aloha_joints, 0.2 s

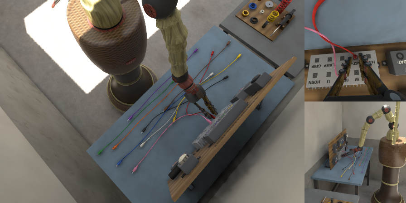R joints -22 30 84 54 11 -50 0, 667 211 81, 86 19 -48, -19 98 3, 24. Torso joints 418. Base. Camera 679 -134 1046, -25 12 -96, 55 83 -4
[-0.379, 0.525, 1.471, 0.938, 0.191, -0.872, -0.005, 0.19, 0.418, 0.000, 0.000, 0.000]

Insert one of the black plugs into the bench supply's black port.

[-0.387, 0.441, 1.519, 1.016, 0.183, -0.914, 0.005, 0.19, 0.418, 0.000, 0.000, 0.000]
